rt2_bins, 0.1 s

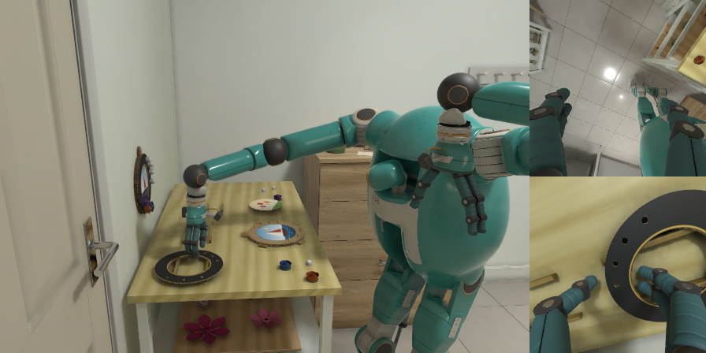R 618 -312 31, 1 0 -100, 63 78 0, 57, tips 0 -38 146, 12 36 147, -12 36 147. L 307 321 314, -1 0 -100, 0 -100 0, 126, tips 0 75 145, 12 -74 147, -12 -74 147. Base. Camera 975 855 619, -43 -86 -28, -89 45 0

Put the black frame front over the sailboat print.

0 128 128 125 128 128 128 148 128 128 128 128 127 128 128 127 128 128 128 128 128 128 128 0 128 128 128 128 128 128 128 128 128 128 128 128
